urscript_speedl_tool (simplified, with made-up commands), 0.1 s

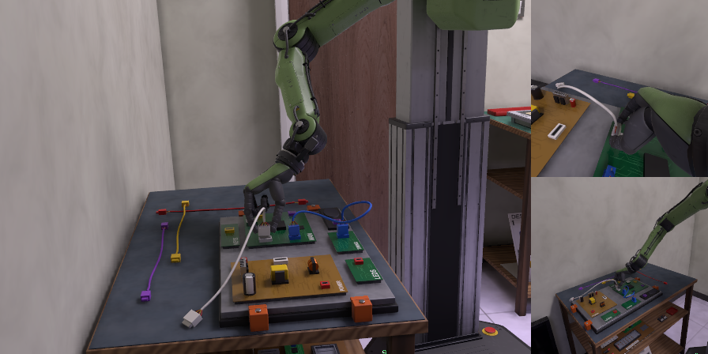R -26 424 1131, -1 91 -42, -100 -3 -3, 10, tips 16 29 124, 17 63 125, 7 45 63, -10 43 55. Base. Camera 1271, -1 27 96, 100 5 0

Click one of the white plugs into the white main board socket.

speedl(in_tool([0.000, 0.000, 0.000, 0.00, 0.00, 0.00]), a=5)
rq_move(255)
set_thumb([0.000, 0.000, 0.000])
set_index([0.000, 0.000, 0.000])
set_middle([0.000, 0.000, 0.000])
set_ring([0.000, 0.000, 0.000])
set_base([0.000, 0.000, 0.00])
